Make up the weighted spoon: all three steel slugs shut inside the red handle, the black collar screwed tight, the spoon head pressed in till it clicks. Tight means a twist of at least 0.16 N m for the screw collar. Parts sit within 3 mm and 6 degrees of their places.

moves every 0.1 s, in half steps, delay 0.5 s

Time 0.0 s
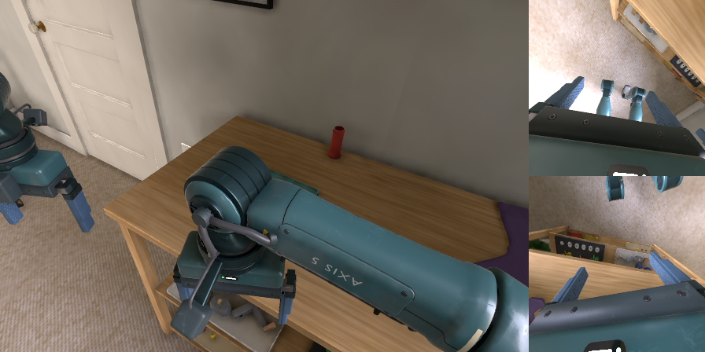C539 R493602299500600499401500512110e556558260 L418595331500600501599500488110e352553297

hold
B503501500
B512503500
B524506499
B536509498
B545512498
B553514498
B559515498
B563516498
B565516497
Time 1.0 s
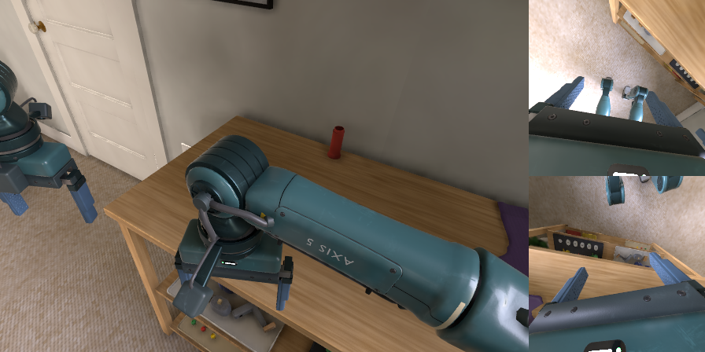C539 R493602306500600499401500512110e555558265 L417595338500600501599500488110e351553302

B564516497
B560515498
B554514498
B547512498
B538509498
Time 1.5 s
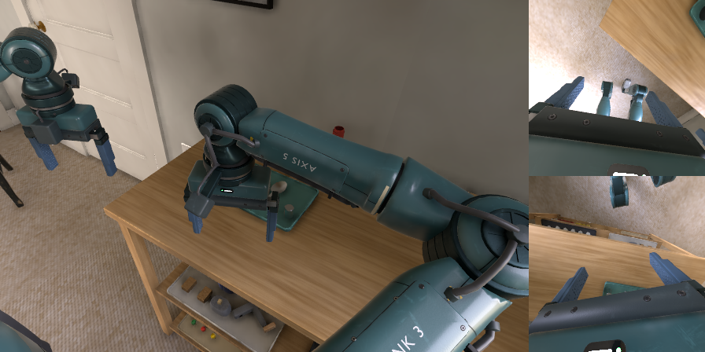C539 R489602336500600499401500513110e552558293 L414595369500600501599500487110e348553332

B527507499
B515504500
hold
hold
hold
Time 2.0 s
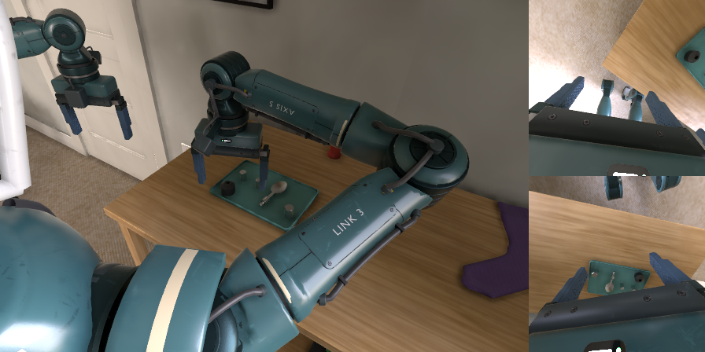C539 R486602366500600499401500514110e548558323 L411595399500600500599500486110e345553364

hold
hold
R496502508498510517500
R490506520496524534494
R486508534495536552500
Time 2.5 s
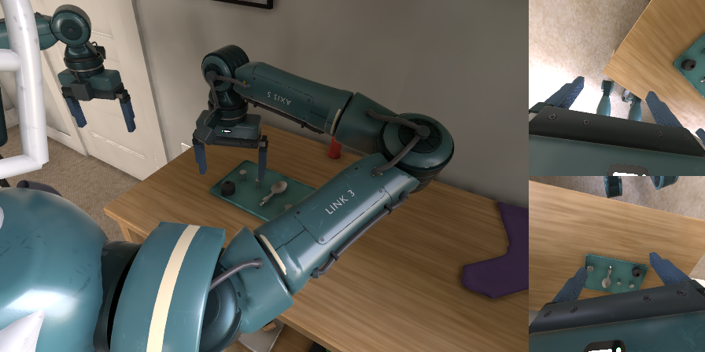C539 R486602371500600499401500514110e547558331 L411595404500600501599500486110e344553372

R482504542493544563495
R485498552495550569500
R489492559495554569495e529544455
R495488566497556568500e526536452
R503484573497556565496
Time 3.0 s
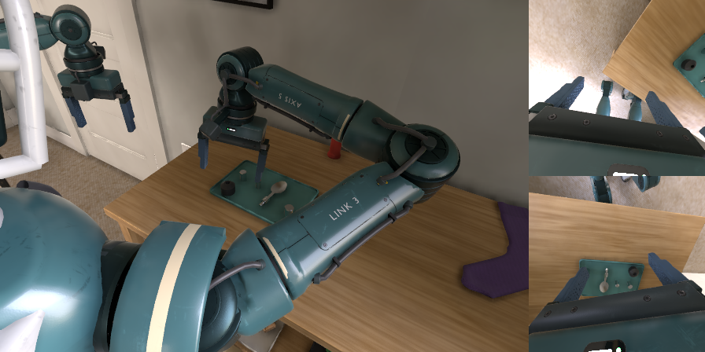C539 R484603374484599498404485525104e549561329 L411595404500600501599500486110e344553372

R514482580496558564500
R524480587496560564495
R539480594496562561500
R551482599497564558495
R563488603497566555500
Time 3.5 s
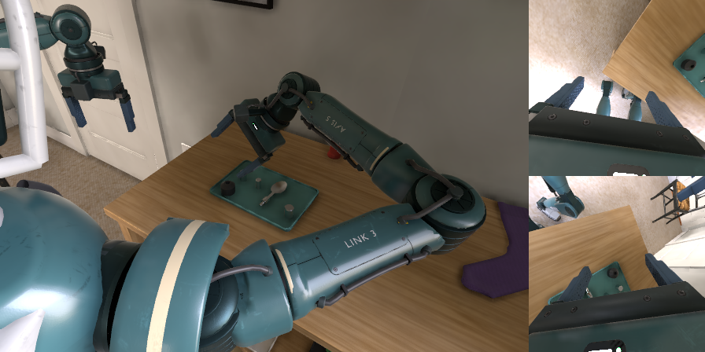C539 R482602389432572517451439563092e557573318 L411595404500600501599500486110e344553372

R576496603496570554495
R592504601493572550500
R603512598494572548495
R612522590491574544500
R619534583490574543496e488484537
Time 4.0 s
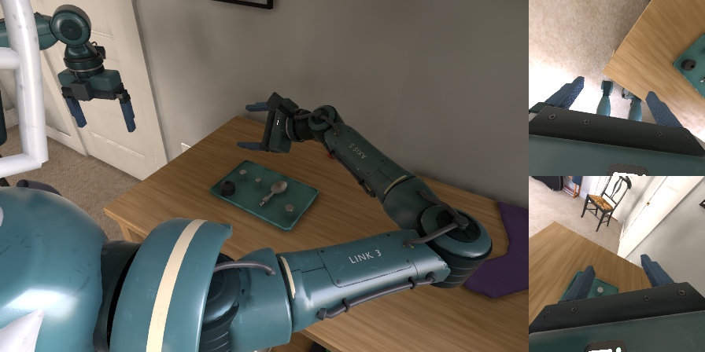C539 R492597413424531558527435571082e560581312 L411595404500600501599500486110e344553372

R628538571490576540500e484488542
R629552560488578537500
R630558544487580535500
R622562530486578531500
R599556515487566525500
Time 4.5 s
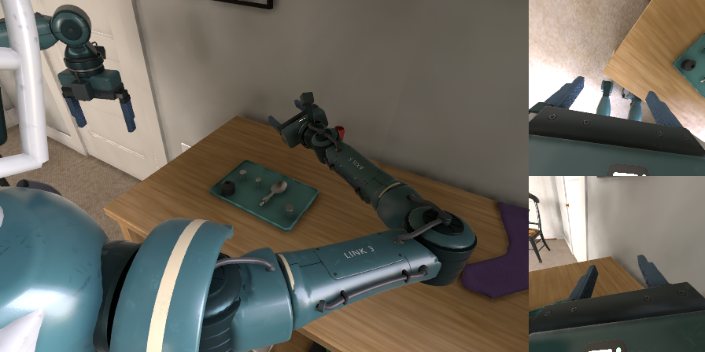C539 R519600438468511594587465534068e559585315 L411595404500600501599500486110e344553372

R570544506489550519500
R535534503494528509500
R508528501
R500516500
R498504501
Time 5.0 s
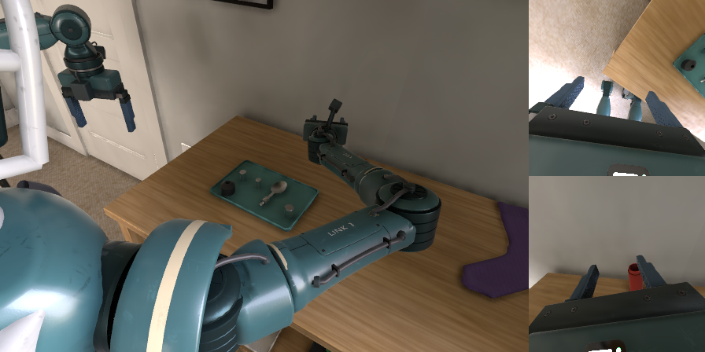C539 R552615450531521593595495469068e553584327 L411595404500600501599500486110e344553372

hold
hold
R503514510501500502497
R506532521501500502490
R512550531
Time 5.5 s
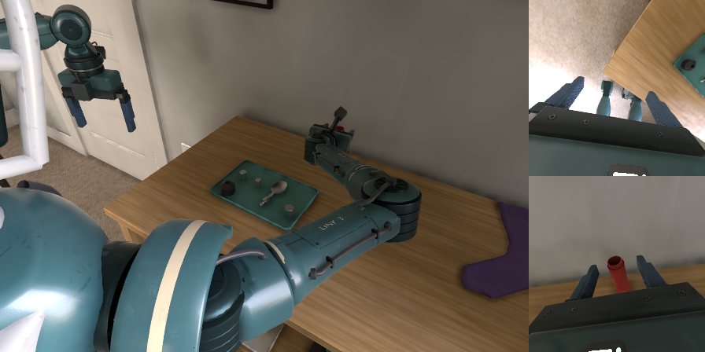C539 R560622450545526585588499453068e550586333 L411595404500600501599500486110e344553372

R515558539500498500494
R515562539
R514558535
R508540524
R505520514
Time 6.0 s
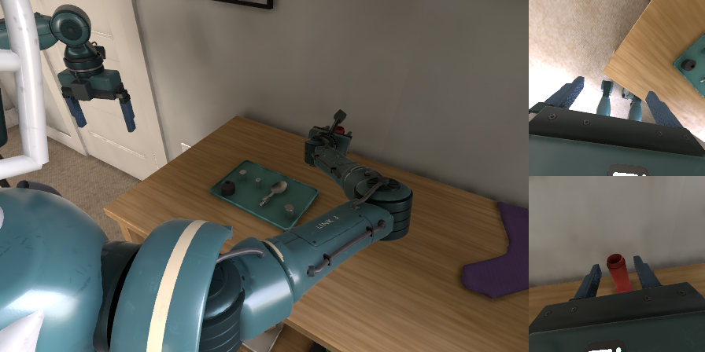C539 R560626453545526585588500453058e548588335 L411595404500600501599500486110e344553372

R502506506
hold
hold
R500500500498500501460
R502500499498500501460
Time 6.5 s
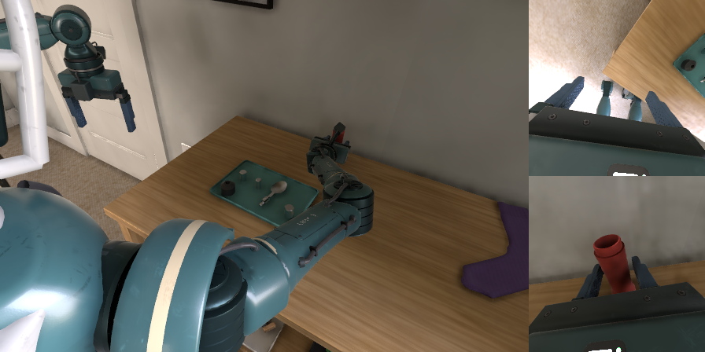C539 R564639462544526586589500454052e538597344 L411595404500600501599500486110e344553372

R502500499500500500460
R500500500500500500460
R500500500500500500490
R500500500500500500490
R500500500500500500490
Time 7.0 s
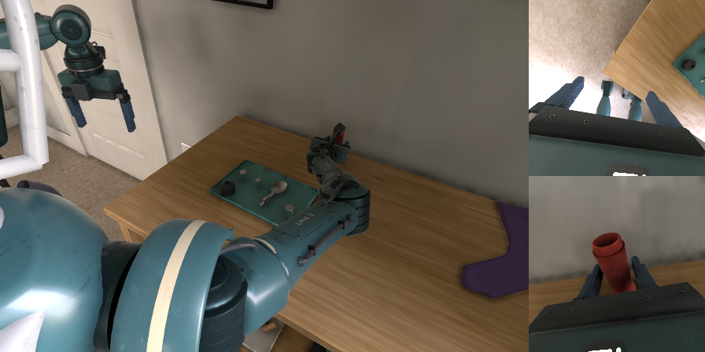C539 R564640462544526586589500454046e537598345 L411595404500600501599500486110e344553372

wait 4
R493482498500492500500
R486462495500484500500
R477442493498476501500
R463438488497468500500
R441450475497466500500
R418470462498466501500
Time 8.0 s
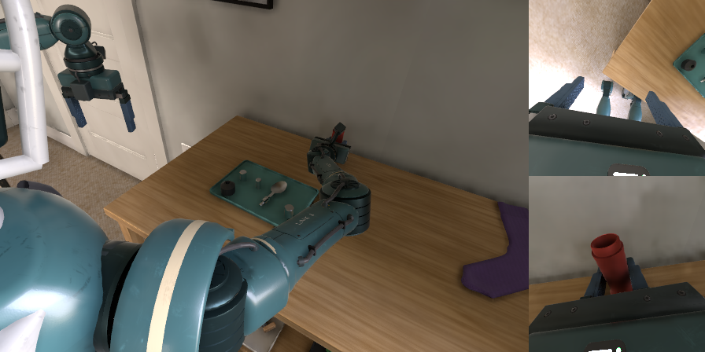C539 R564640462544526586589500454035e537598345 L411595404500600501599500486110e344553372

R406484456498466501500
R402486454499464498500
R399486454500464500500
R401486453500466500500
R401486453500464500500
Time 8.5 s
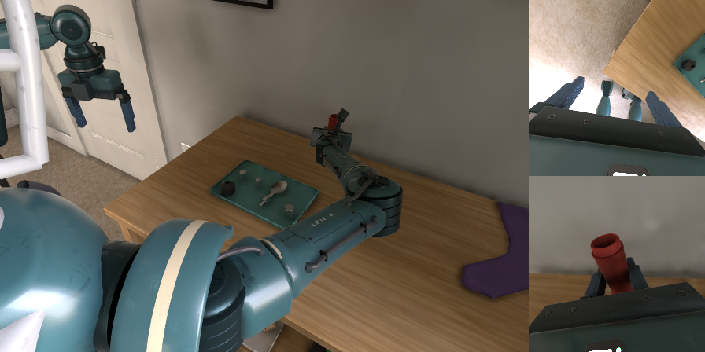C539 R556627459524528593597500475035e547588337 L411595404500600501599500486110e344553372

R399486451501464502500
R399486451503466500500
R399486451503466500500
R401486450503466500500
R408486452503466500500
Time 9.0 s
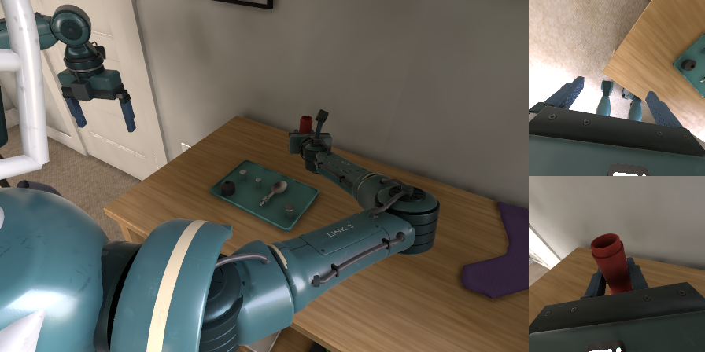C539 R530624447494529596600500506035e554585326 L411595404500600501599500486110e344553372

R438492469503478500500
R472496486501490502500
R492500496
R498500497500498500500
hold
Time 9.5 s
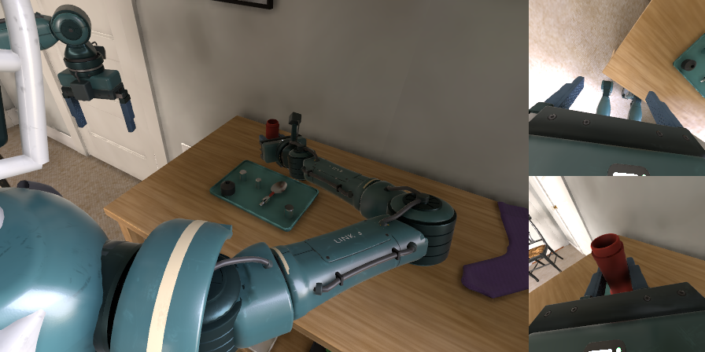C539 R503620434465527590593500536035e556584322 L411595404500600501599500486110e344553372

R500500500
hold
hold
hold
B499498494
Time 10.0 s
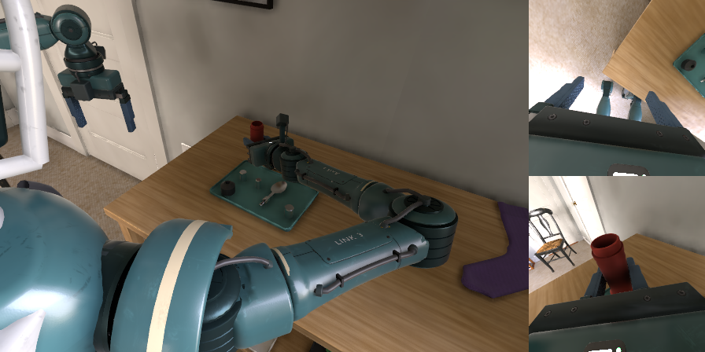C539 R494619430455526586589500546035e556584321 L411595404500600501599500486110e344553372

B499496482
B499493469
B499490457
B498487447
B497485438
B497483431
B497482425
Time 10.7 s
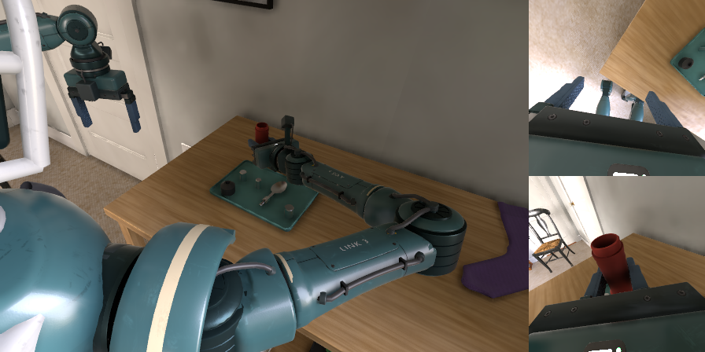C539 R500619427458526587590500543035e558584318 L416595404500600501599500483110e346553373

B497481422
B497481422
B497482423
B497483427
B497484433
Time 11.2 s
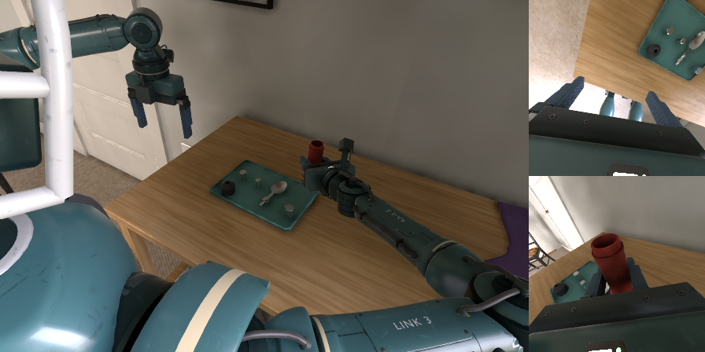C539 R537619405478526594597500523035e568584289 L449595401500600501592500462110e372553385

B498486441
B498488450
B499491461
B499494474
B500497486
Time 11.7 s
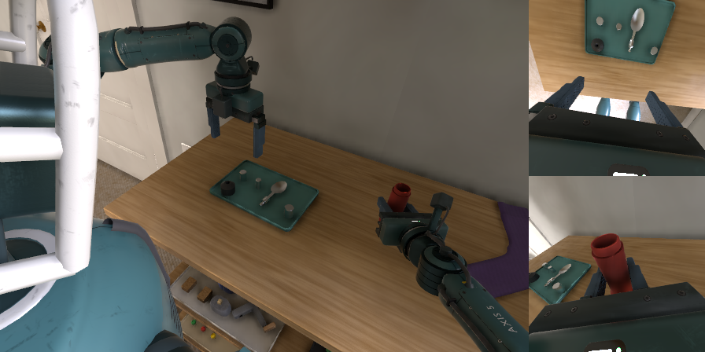C539 R575619366505526597600500495035e573584245 L490595387500600500578500438110e412553393

hold
hold
hold
hold
R497502502 L500504503500498500491
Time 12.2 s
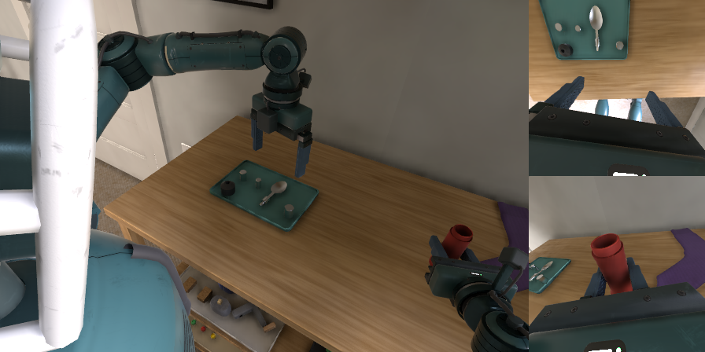C539 R590619342519526595598500480035e570584219 L509595375500600501568500427110e436553392

R480508510 L493520520500492500500
R460516523 L487540543500486500479
R438524537 L483562566500478500500
R421530545 L478578583500470500474
R412534550 L474586591500468500500
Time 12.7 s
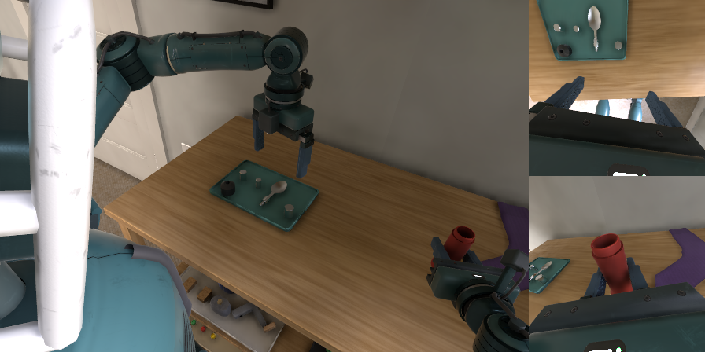C539 R590619342519526595598500480035e569584218 L509595375501600500568500427109e437553392

R412536550 L474586591500468500474e471538515
R413536551 L475586589500468500500e476534511
R412534550 L476584584500468500500
R414534549500502500500 L482574562500474500500
R415536547 L490562533500480500500
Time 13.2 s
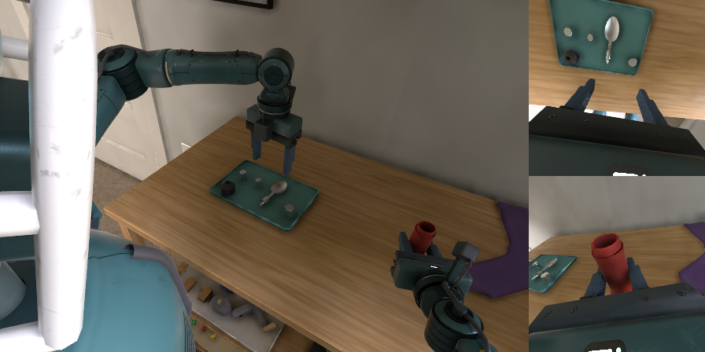C539 R576625350519526595598500480035e571589225 L506610390500600500581500441070e432560396

R421534545 L497542515502486499500
R432530540 L498528507500492500500
R460520523 L498514504500496500500
R486512508 L501508502
hold
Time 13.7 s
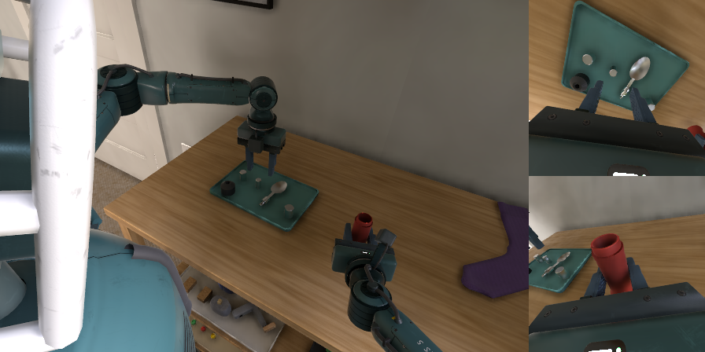C539 R553634364520526594598500479035e570599243 L500631410500600499593500464049e426570399

hold
hold
L496506505501500502500
L493514508501500502479
L495524506
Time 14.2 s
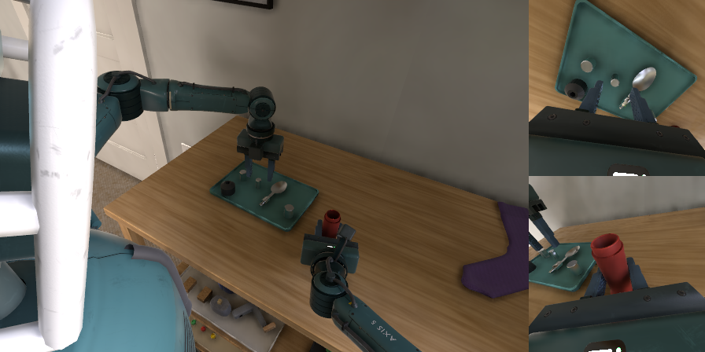C539 R542640371520526594598499479035e566606256 L500637412500600500595500470049e426573399

L498528504
L498524501
L500514500
L500506500
hold
hold
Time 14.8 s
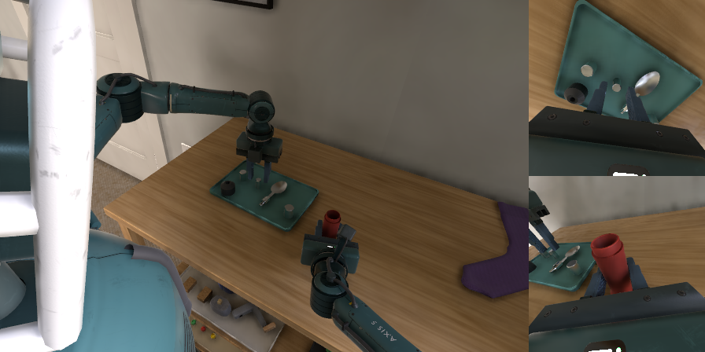C539 R542640371520526594598500479035e566606256 L499640413500600500595500470030e426574399

L500500500500500500472
hold
hold
hold
hold
hold
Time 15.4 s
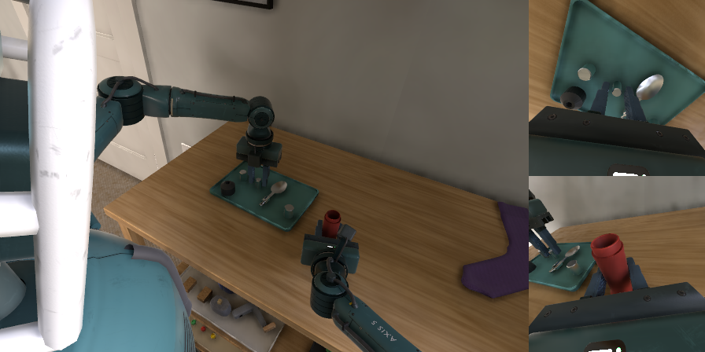C539 R542640371520526594598500479035e566606256 L499643413500600500595501470028e426576400

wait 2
L507484492500498500500
L517468479500496500500e510480497
L537456459502494499500e528470494
L551454441500494500500
L559452429500494500500
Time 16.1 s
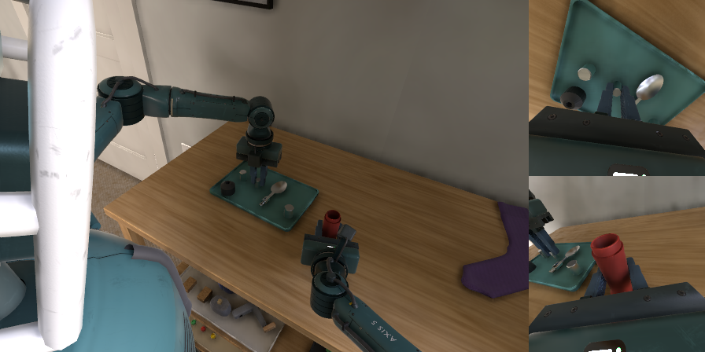C539 R542640371520526594598500479035e566606256 L499643413500600500595501470015e426576400

L562454427500492500500
L562456427500492500500
L565456427500494500500
L565456427500494500500e565476470
L564456426499492498500e564472466
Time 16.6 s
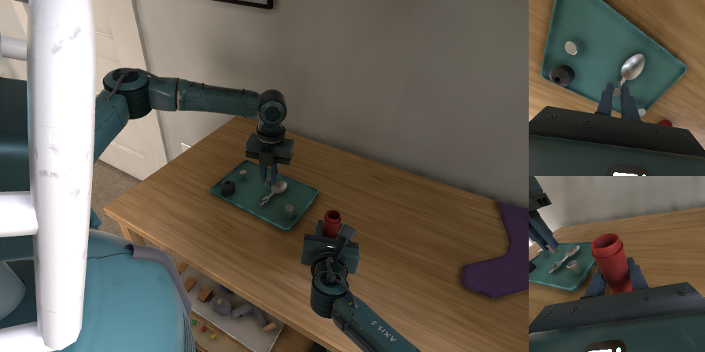C539 R542640371520526594598500479035e566606256 L507634403500600500596500474015e431571398

L562458427500492500500e565474460
L562460430500494500500e563478457
L557472436500494500500
L547488446
L535500460499496498500
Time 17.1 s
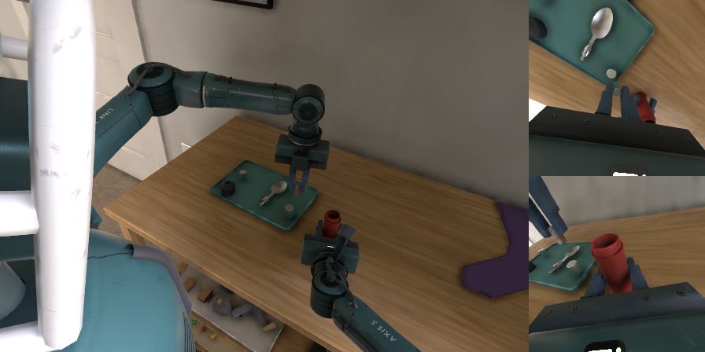C539 R542640371520526594598500479035e566606256 L524622384500600501598501480015e447566392

L524506472
L513508485
L505508494
L502506499
hold
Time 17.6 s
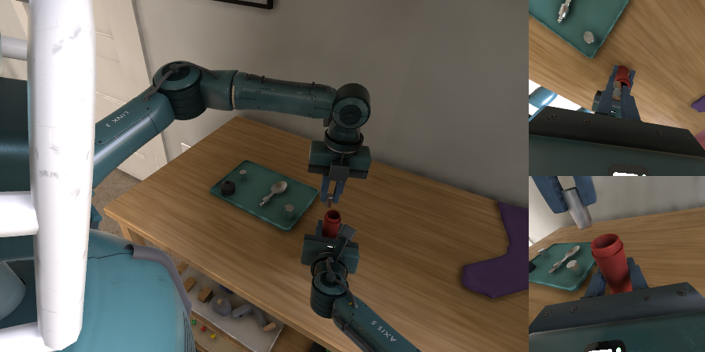C539 R542640371520526594598500479035e566606256 L538615367499600500599501485015e463561381

hold
hold
L498504504
L498510504
L498520504
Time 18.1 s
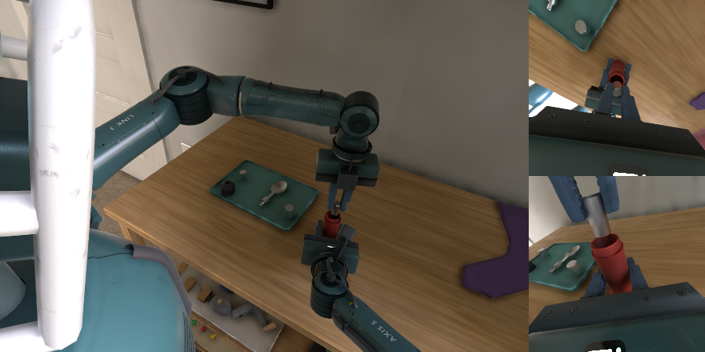C539 R542640371520526594598500479035e566606256 L540617364500600500599500486015e467563379

L498524501
L500522500
L500516500
L500508500
hold
L500500500
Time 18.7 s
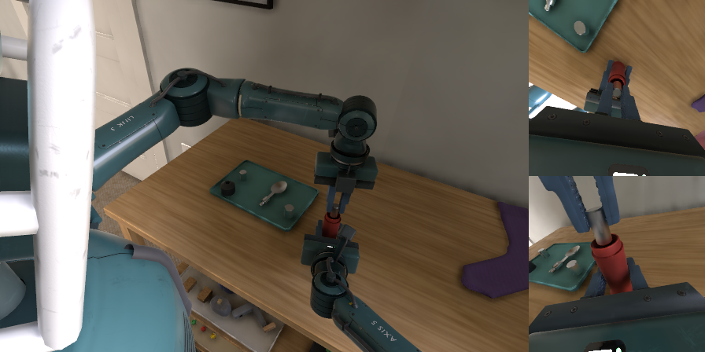C539 R542640371520526594598500479035e566606256 L540619365500600500599500486015e466564380

hold
L500500500500500500512
hold
hold
hold
L498500501
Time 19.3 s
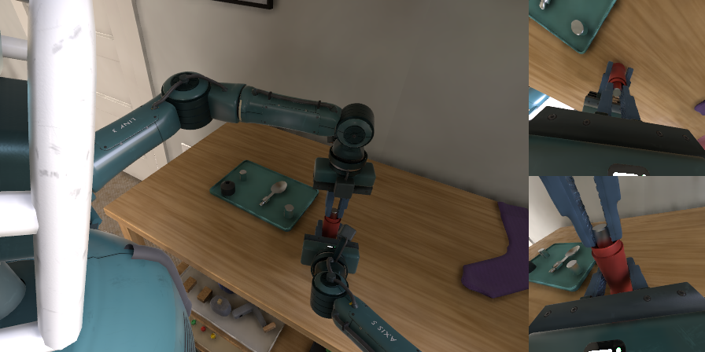C539 R542640371520526594598500479035e566606256 L540622365500600500599500486015e466566380

L490494510500498500500
L478488524500496500500e477486515
L455488547500494500500e456488531
L437496566500494500503e433494544
L427506576500494500500e427500546
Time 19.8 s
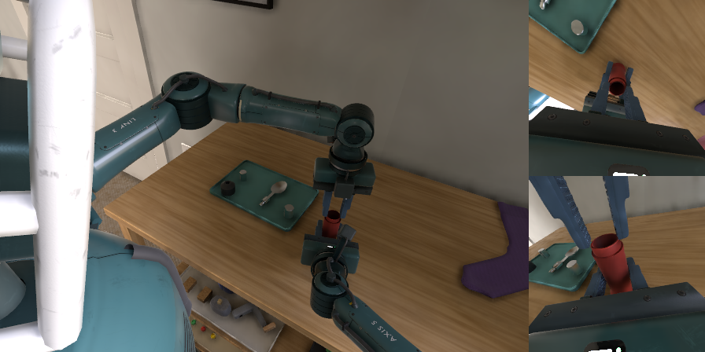C539 R542640371520526594598500479035e566606256 L540622365500600500599500486027e466566380

L427512576500494500500e428504540
L429518575501494502500e428508535
L430520576501494502505e428512530
L429520575498494501500e429512526
L429520575498494501503
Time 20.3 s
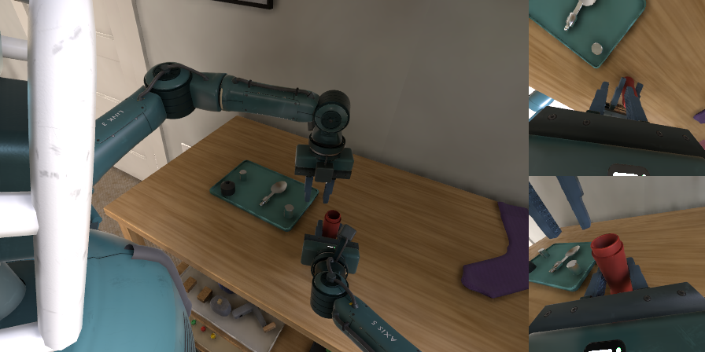C539 R542640371520526594598500479035e566606256 L530621376500600500600500491030e457564386

L430520574500494500500
L429520575500494500503
L429520575500494500500
L432520572501494502500e446510506
L443520561501494502500e460508503
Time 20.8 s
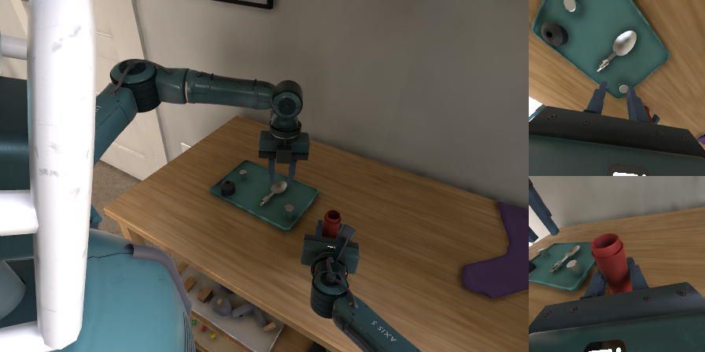C539 R542640371520526594598500479035e566606256 L511625396500600500600500496038e438566396

L457522546500494500500e471508502
L473522528
L487518515
L493512508
L496508505
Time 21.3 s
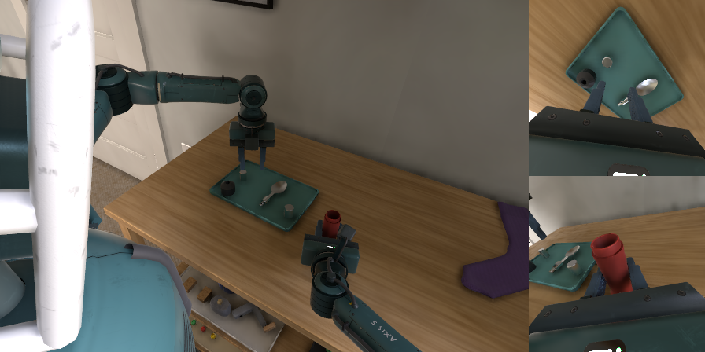C539 R542640371520526594598500479035e566606256 L493631416500600500600500501041e421570399

hold
hold
hold
L502520499500500500491
L502538499
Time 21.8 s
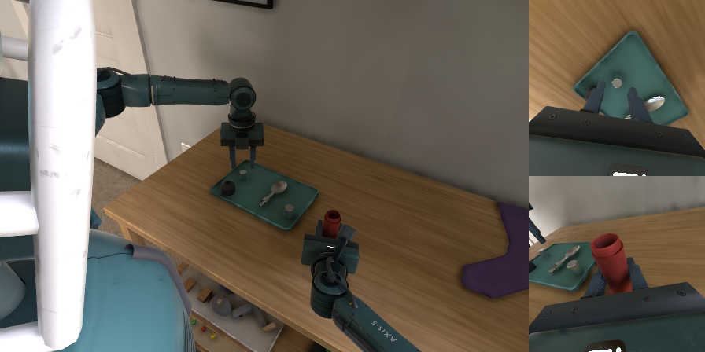C539 R542640371520526594598500479035e566606256 L488635422500600500600500503041e416572400

L500538500
L500524500
L500510500
hold
hold
L500500500500500500468
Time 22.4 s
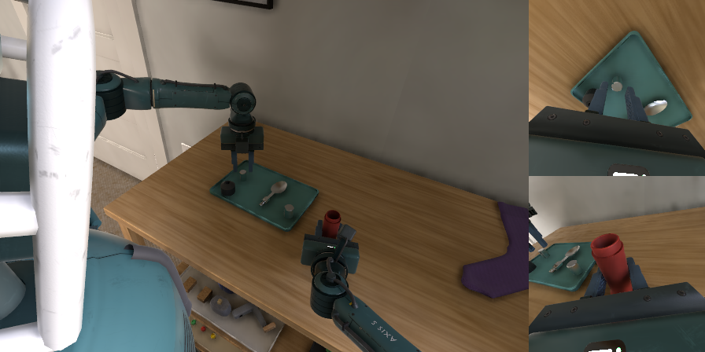C539 R542640371520526594598500479035e566606256 L488639422500600500600500503032e416574400

hold
hold
hold
hold
hold
hold
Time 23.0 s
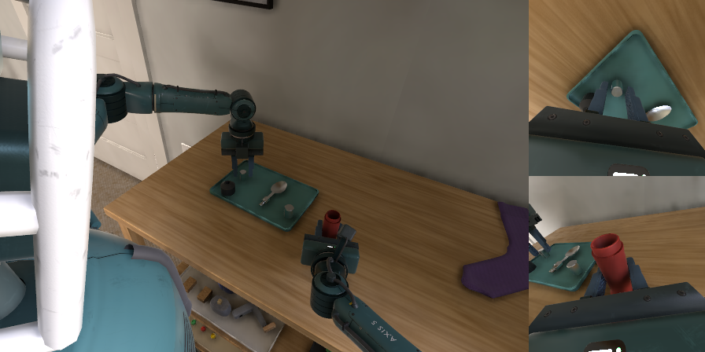C539 R542640371520526594598500479035e566606256 L488643422500600500600500504032e417575400

hold
L507484492500498500500
L518468481500496500500
L540458460500496500500
L556458442500494500500e542472496
L566460429501494502500
L570462426500494500500
L570464426500494500500
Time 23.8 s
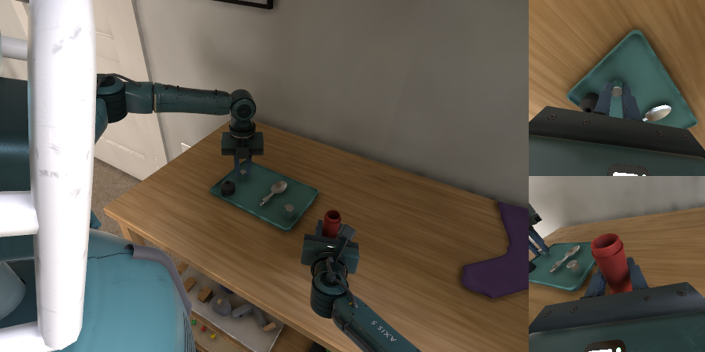C539 R542640371520526594598500479035e566606256 L488642421500600500600500504019e417575400

L570464426500494500500
L571464425500494500500
L570464426500494500500e569478475
L570464426499494498500e570472469
L571464428499494498500
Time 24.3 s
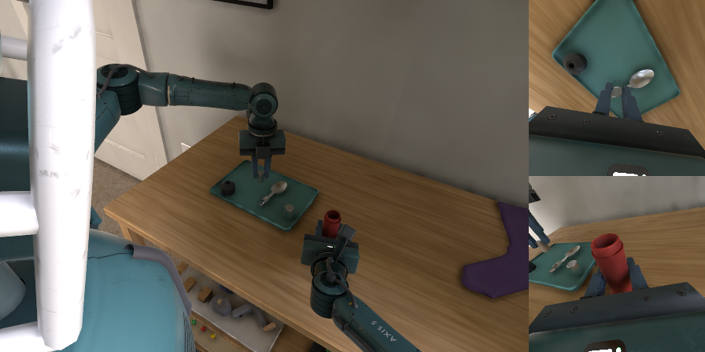C539 R542640371520526594598500479035e566606256 L502631406500600500600500509019e428569399

L571466428500494500500
L568468428500494500500
L561478435502494499500
L550490447
L536500462499498498500
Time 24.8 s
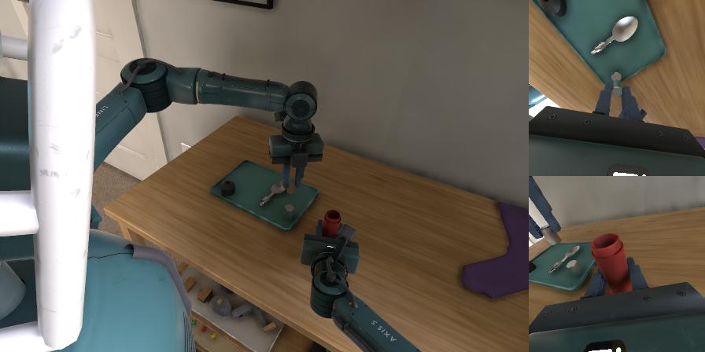C539 R542640371520526594598500479035e566606256 L521622386500600500599500515019e446564392

L525506473499498498500
L515510486
L508508494
L502506499
hold
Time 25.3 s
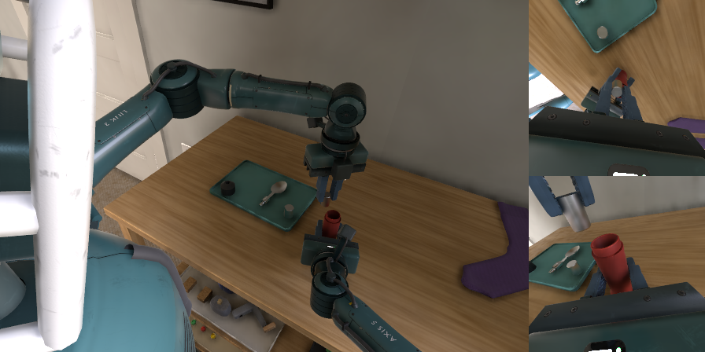C539 R542640371520526594598500479035e566606256 L537615368499600501598500520019e463561381

L498502501
hold
hold
hold
L498498501e499492498
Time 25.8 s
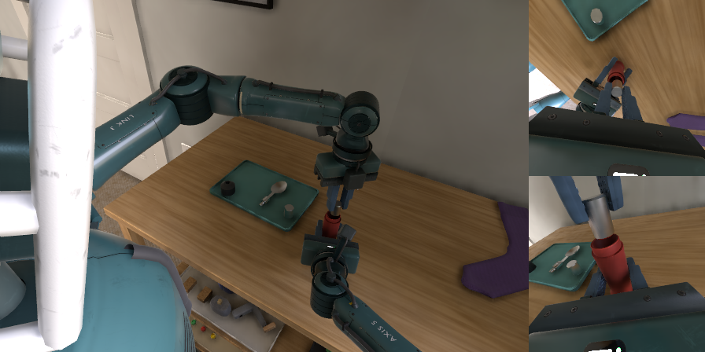C539 R542640371520526594598500479035e566606256 L541617364500600500598500521019e467562379

L497500500
L497510500
L498522501
L500524500
L500518500
L500508500
